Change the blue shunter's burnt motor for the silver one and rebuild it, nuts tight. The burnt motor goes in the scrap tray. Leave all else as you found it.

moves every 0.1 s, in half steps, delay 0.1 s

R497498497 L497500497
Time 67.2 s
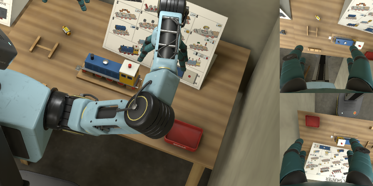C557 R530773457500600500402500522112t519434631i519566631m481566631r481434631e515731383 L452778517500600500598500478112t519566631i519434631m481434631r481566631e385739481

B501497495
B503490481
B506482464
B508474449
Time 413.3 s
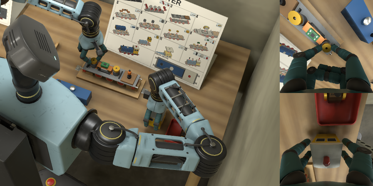C557 R531853454500600500464500407078t518453631i519547631m481547631r481453631e559785383 L472839507500600500403500474019t520518632i519482631m481519581r481488604e398765514

hold
hold
Lt500499500i500506500
Li500509499
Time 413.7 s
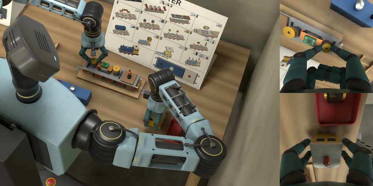C557 R531852454500600500464500407078t518453631i519547631m481547631r481453631e559785383 L473839507500600500400500494019t518518631i519483632m481519581r481488604e399766514

Lt500498499i500512498
Lt500507499i500500499
Lt499511498i500494498
Lt499513498i500492498
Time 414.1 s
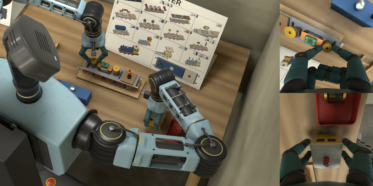C557 R531853454500600500464500407078t518453631i519547631m481547631r481453631e559785383 L474839507500600500400500494026t519524631i519482632m481519581r481488604e399766514

Lt500504500i500492498
Lt500496501i500496500
Lt501492501i500500501
hold
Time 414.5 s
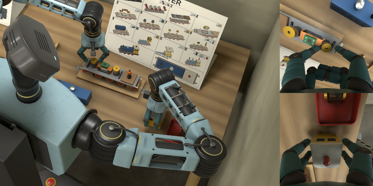C557 R531853454500600500464500407078t518453631i519547631m481547631r481453631e559785383 L473839507500600500400500494034t518526631i519476631m481519581r481488604e399766514

Li500503500
Lt500499500i500502500
Li500501500
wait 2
L492496499500466500500
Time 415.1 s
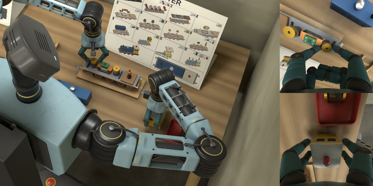C557 R531853454500600500464500407078t518453631i519547631m481547631r481453631e559785383 L473839507500600500400500494029t519523631i519478631m481519581r481488604e399766514

L486494497500430500500
L481492493500392500500
L478490489500372500500e486482499
L480490486500360500500
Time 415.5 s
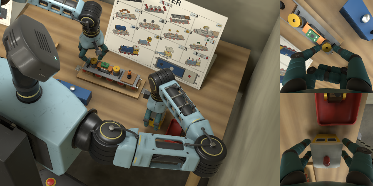C557 R531853454500600500464500407078t518453631i519547631m481547631r481453631e559785383 L471838506500600500415500448029t519523631i519478631m481519581r481488604e397765514

L481490482501354498500
L487492478501352498500
L490496477500352500500e501484496
L496498477500352500500e510484495
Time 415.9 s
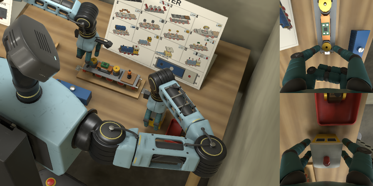C557 R531853454500600500464500407078t518453631i519547631m481547631r481453631e559785383 L469837503500600500480500402029t519523631i519478631m481519581r481488604e396762514

L501498477500352500500e513482494
L505498476500352500500e515484495
L509498478500352500500e519486495
L514498482501352498500e522486494
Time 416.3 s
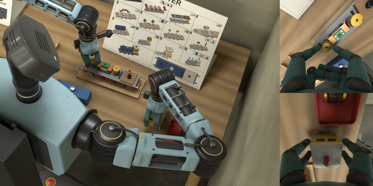C557 R531853454500600500464500407078t518453631i519547631m481547631r481453631e559785383 L470837500500600500550500414029t519523631i519478631m481519581r481488604e397760513

L515500484501352498500e524486492
L517500489501352498500e527488491
L519500495500352500500e527488491
L520498499498352499500e528486489
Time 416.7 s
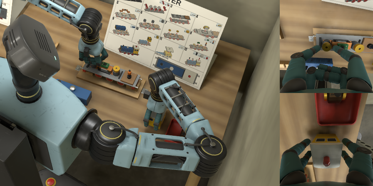C557 R531853454500600500464500407078t518453631i519547631m481547631r481453631e559785383 L473837498500600501598500479029t519523631i519478631m481519581r481488604e401757512

L520498504499352497500
L519498507501352498500
L516498513500352500500
L513502516500352500500
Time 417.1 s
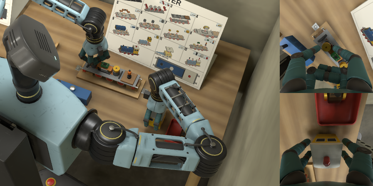C557 R531853454500600500464500407078t518453631i519547631m481547631r481453631e559785383 L476837499500600500575500566029t519523631i519478631m481519581r481488604e406754510

L510504519500352500500
L505508519501352498500e515482489
L500508522501354498500e513482490
L496508520501364498500
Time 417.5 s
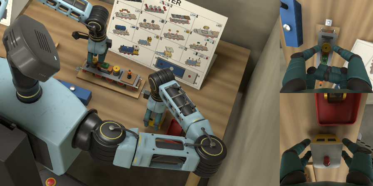C557 R531853454500600500464500407078t518453631i519547631m481547631r481453631e559785383 L478838502500600500502500600029t519523631i519478631m481519581r481488604e408752509

L495506517500380500500
L495504513500418500500
L495502507500454500500
hold
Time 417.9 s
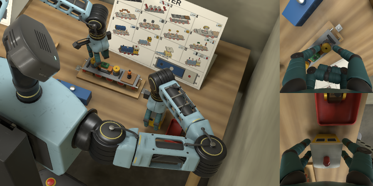C557 R531853454500600500464500407078t518453631i519547631m481547631r481453631e559785383 L478839505500600500451500587029t519523631i519478631m481519581r481488604e409750508

hold
hold
hold
Lt500494500i500508500
hold
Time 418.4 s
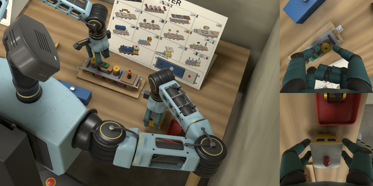C557 R531853454500600500464500407078t518453631i519547631m481547631r481453631e559785383 L478839505500600500448500586027t519522631i519479631m481519581r481488604e409750508

hold
Lt500497500i500511498
Lt500495500i500514497
Lt500494500i500515496
Lt500492498i500517494
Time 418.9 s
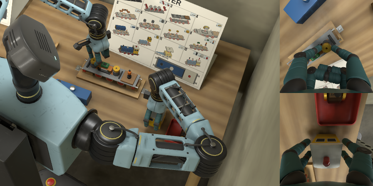C557 R531853453500600500464500407078t518453631i519547631m481547631r481453631e559785383 L478839505500600500448500586020t519519632i519482633m481519581r481488604e409750508

Lt499490497i500519493
Lt499489496
Lt500489495
hold
hold
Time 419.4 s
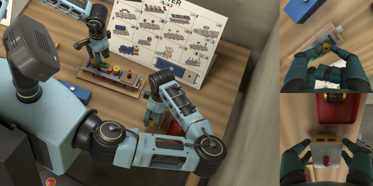C557 R531853454500600500464500407078t518453631i519547631m481547631r481453631e559785383 L478839505500600500448500586019t518517631i519482633m481519581r481488604e409750508

L500500494500534500500
L502500490500572500500
L502500484500608500500
L499500480500630500500
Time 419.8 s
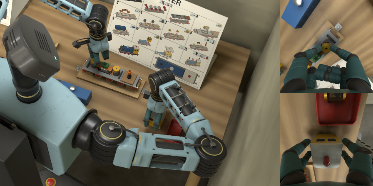C557 R531853454500600500464500407078t518453631i519547631m481547631r481453631e559785383 L478839504500600500469500595018t519517631i519482633m481519581r481488604e409751508

L496500477500640500500
L492500477500646500500
L486500480500648500500e491514507
L484500481501648498500e486512508
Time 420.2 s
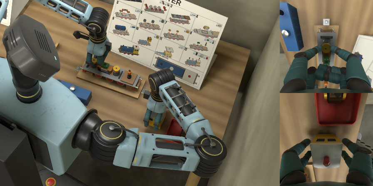C557 R531853454500600500464500407078t518453631i519547631m481547631r481453631e559785383 L478839500500600500554500584018t519517631i519483633m481519581r481488604e407755510

L480500486501648498500e484514509
L478500489500648500500e481516510
L477500493500648500500e479514509
L475500497500648500500
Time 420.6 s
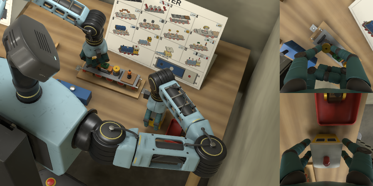C557 R531852454500600500464500407078t518453631i519547631m481547631r481453631e559785383 L475839498500600500596500527018t519517631i519483633m481519581r481488604e405756511

L475500503500648500500
L476500506500648500500
L479500511500648500500
L480500514500648500500e478512506
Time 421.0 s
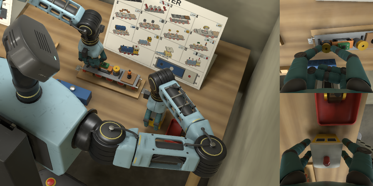C557 R531852454500600500464500407078t518453631i519547631m481547631r481453631e559785383 L471839499500600500579500439018t519517631i519483633m481519581r481488604e400760513

L485500518500648500500e481512505
L488500519500648500500e485512505
L494500521500648500500e490514505
L498500523500648500500e494514504
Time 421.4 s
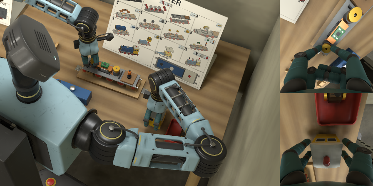C557 R531852454500600500464500407078t518453631i519547631m481547631r481453631e559785383 L469839502500600500508500400018t519517631i519483633m481519581r481488604e397761514

L502500522500648500500e499516504
L507500520500648500500e501514503
L511500517500648500500
L514500514500648500500
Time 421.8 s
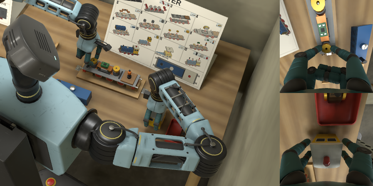C557 R531853454500600500464500407078t518453631i519547631m481547631r481453631e559785383 L470839505500600500432500426018t519517631i519483633m481519581r481488604e397764514

L515500510502638501500
L514500508502620501500
L509500504500582500500
L504500501500546500500
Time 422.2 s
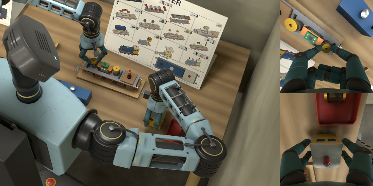C557 R531853454500600500464500407078t518453631i519547631m481547631r481453631e559785383 L473839507500600500401500486018t519517631i519483633m481519581r481488604e399766514

hold
hold
hold
hold
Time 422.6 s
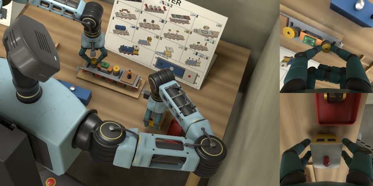C557 R531853454500600500464500407078t518453631i519547631m481547631r481453631e559785383 L473839507500600500400500494018t519517631i519483633m481519581r481488604e399766514

Lt500508500i500492500
Lt500512500i500488500
Lt500514499i500489499
Lt500505500
Lt500496500i500500499
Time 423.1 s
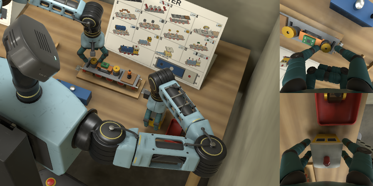C557 R531853454500600500464500407078t518453631i519547631m481547631r481453631e559785383 L473839507500600500400500494039t519530630i519474632m481519581r481488604e399766514

Lt500493501i500504500
Li500508500
Lt500497500i500506500
Lt500499500i500501500
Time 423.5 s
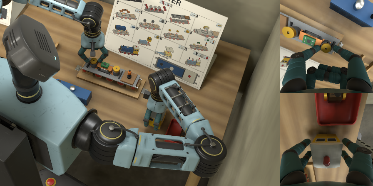C557 R531853454500600500464500407078t518453631i519547631m481547631r481453631e559785383 L473839507500600500400500494027t519523631i519480632m481519581r481488604e399766514

hold
Li500497499
hold
Li500499500
hold
L494498498500480500500
L490496498500448500500e496488499
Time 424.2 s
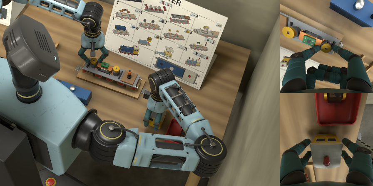C557 R531853454500600500464500407078t518453631i519547631m481547631r481453631e559785383 L473839507500600500400500492029t519522631i519477631m481519581r481488604e399766514

L485492494500412500500
L482490491500382500500
L482488486500364500500
L481490484500356500500
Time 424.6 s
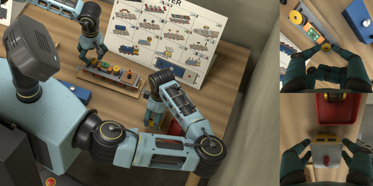C557 R531853454500600500464500407078t518453631i519547631m481547631r481453631e559785383 L471838506500600500421500439029t519522631i519477631m481519581r481488604e397764514

L484492481500354500500e493482497
L489494479500352500500e497480497
L494496476500352500500e506484496
L499498476500352500500e510486495
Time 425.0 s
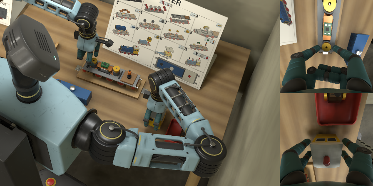C557 R531852454500600500464500407078t518453631i519547631m481547631r481453631e559785383 L469837503500600500491500400029t519522631i519477631m481519581r481488604e396761514

L502500477500352500500e515488495
L506500479501352498500e517484494
L510498480501352498500e520484493
L514500482500352500500e524486492
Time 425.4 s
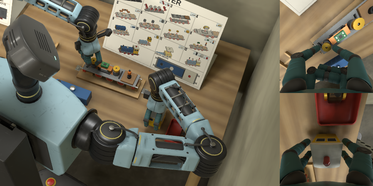C557 R531852454500600500464500407078t518453631i519547631m481547631r481453631e559785383 L470837499500600500567500426029t519522631i519477631m481519581r481488604e399758513

L518498488500352500500e527486491
L520498493500352500500e530486490
L520498497500352500500e528484489
L521500502500352500500
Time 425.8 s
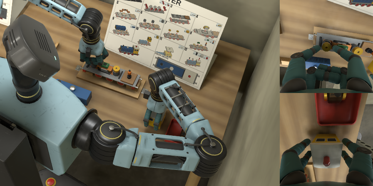C557 R531853454500600500464500407078t518453631i519547631m481547631r481453631e559785383 L474837498500600500600500500029t519522631i519477631m481519581r481488604e403756511

L519498505501352498500
L518500509501352498500
L515500512500352500500
L511502517500352500500e520484488
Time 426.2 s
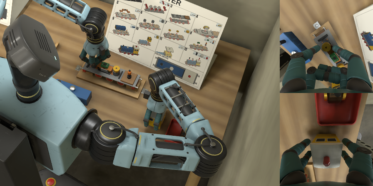C557 R531853454500600500464500407078t518453631i519547631m481547631r481453631e559785383 L477837499500600500568500574029t519522631i519477631m481519581r481488604e406754510

L507506520500352500500
L502508522500352500500
L498508521500358500500
L495508519502368501500
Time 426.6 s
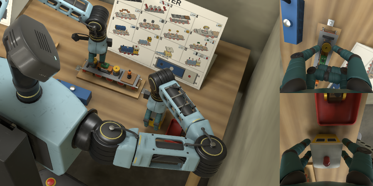C557 R531853454500600500464500407078t518453631i519547631m481547631r481453631e559785383 L478839503500600500492500600029t519522631i519477631m481519581r481488604e409751508

L494506515502398501500
L494504509501438498500
L497500503501470498500
hold
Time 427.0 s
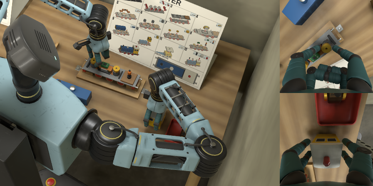C557 R531853454500600500464500407078t518453631i519547631m481547631r481453631e559785383 L478839505500600500449500586029t519522631i519477631m481519581r481488604e409750507

hold
hold
Lt500494500i500507499
Li500509500
hold
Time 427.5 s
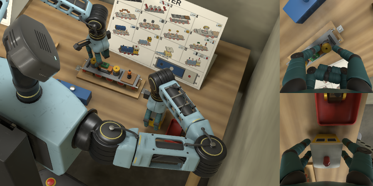C557 R531853454500600500464500407078t518453631i519547631m481547631r481453631e559785383 L478839505500600500448500585023t519520631i519480631m481519581r481488604e409750507

Lt500497500i500507500
Lt500496499i500510498
Lt499494499i500513497
Lt499492498i500516495
Lt499491497i500518493
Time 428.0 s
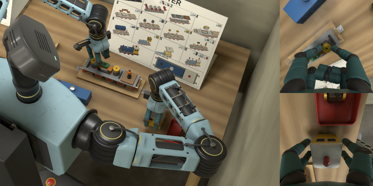C557 R531853454500600500464500407078t518453631i519547631m481547631r481453631e559785383 L478839504500600500448500585019t518518632i519483633m481519581r481488604e409750507

Lt500490496
hold
hold
L500500496500536500500
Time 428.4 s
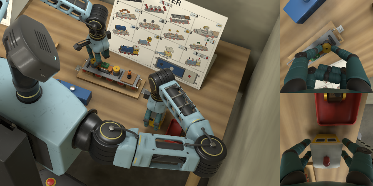C557 R531853454500600500464500407078t518453631i519547631m481547631r481453631e559785383 L478839505500600500448500585018t518518631i519484632m481519581r481488604e409750507

L500500489500572500500
L500500485500608500500
L499500480500630500500e500516506
L495500479500642500500
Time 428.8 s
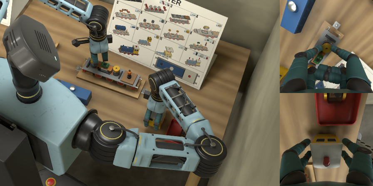C557 R531853454500600500464500407078t518453631i519547631m481547631r481453631e559785383 L478839502500600500495500600018t518518631i519483632m481519581r481488604e409752508

L491500479500646500500
L486500480500648500500
L483500483500648500500
L479500488500648500500
